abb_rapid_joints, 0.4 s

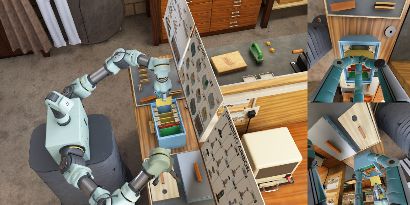R joints 129 56 -98 84 -100 122 54, 484 -322 229, 13 34 -93, -50 84 23, 101, tips 0 -109 130, 29 16 146, -29 17 147. L joints 118 14 -92 63 -115 134 35, 548 79 202, -1 -3 -100, 84 54 -2, 0, tips 0 7 146, 5 -2 144, -8 -5 146. Torso joints 234. Base. Camera 414 -936 1527, 5 60 -80, 98 -16 -7
T_ROB_R: MoveAbsJ [128.6,55.8,-97.7,83.6,-99.6,122.2,54.0], vmax, fine, tool0;
T_ROB_R: g_MoveTo 101.2;
T_ROB_R: Set_thumb [0.0,-109.4,130.1];
T_ROB_R: Set_index [29.0,16.4,146.3];
T_ROB_R: Set_middle [-28.7,16.6,146.8];
T_ROB_L: MoveAbsJ [118.2,14.1,-91.8,62.6,-115.4,133.6,35.0], vmax, fine, tool0;
T_ROB_L: g_MoveTo 0.0;
T_ROB_L: Set_thumb [0.0,7.0,146.1];
T_ROB_L: Set_index [5.4,-1.6,144.5];
T_ROB_L: Set_middle [-8.2,-5.1,145.9];
Set_torso [234.2];
Set_base [0.0,0.0,0.0];

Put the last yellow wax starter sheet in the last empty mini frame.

T_ROB_R: g_MoveTo 101.7;
T_ROB_R: Set_thumb [0.0,-109.9,130.5];
T_ROB_R: Set_index [29.1,16.6,146.3];
T_ROB_R: Set_middle [-28.2,16.4,146.6];
T_ROB_L: MoveAbsJ [116.2,15.6,-90.1,65.3,-115.5,131.8,38.5], vmax, fine, tool0;
T_ROB_L: g_MoveTo 12.7;
T_ROB_L: Set_thumb [0.0,-10.2,135.1];
T_ROB_L: Set_index [-14.7,8.9,130.3];
T_ROB_L: Set_middle [13.6,7.9,129.9];
